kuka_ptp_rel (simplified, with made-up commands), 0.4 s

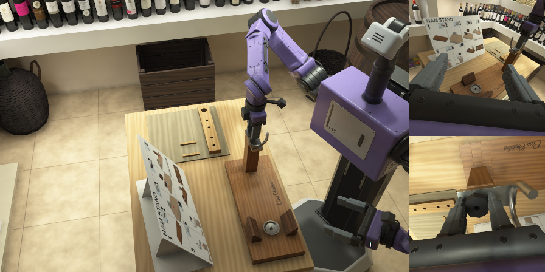R joints 156 46 46 118 -18 -100 103, 400 -195 236, -1 0 -100, 36 93 -1, 38. L joints 150 90 47 112 -6 -59 137, 488 250 342, 39 -90 -19, -92 -40 1, 94. Torso joints 723. Camera 1109 550 1311, -38 -56 -73, -82 57 -1

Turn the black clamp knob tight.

R: PTP_REL {A1 -8.65, A2 4.86, A3 9.99, A4 0.54, A5 -2.48, A6 -6.66, A7 -35.39}
R: GRIP(51.9)
L: PTP_REL {A1 -0.06, A2 0.11, A3 -0.06, A4 0.16, A5 -0.13, A6 0.12, A7 -0.11}
SET_torso({t1 1.3})
